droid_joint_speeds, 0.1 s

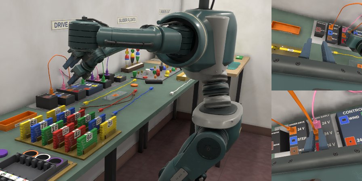R joints 83 8 -104 70 42 -59 83, 650 -2 889, 70 0 -72, 0 -100 0, 11. L joints 95 53 -96 123 49 -74 78, 518 187 1020, 70 0 -71, 0 -100 0, 28. Torso joints 391. Base. Camera -257 1203 1282, 40 -87 -28, -90 -43 4

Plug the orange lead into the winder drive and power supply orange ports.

[0.00, -0.01, 0.00, 0.00, -0.01, -0.01, 0.01, 1.00, 0.01, 0.02, 0.01, 0.03, 0.01, -0.02, 0.01, 0.75, 0.000, 0.000, 0.000, 0.00]
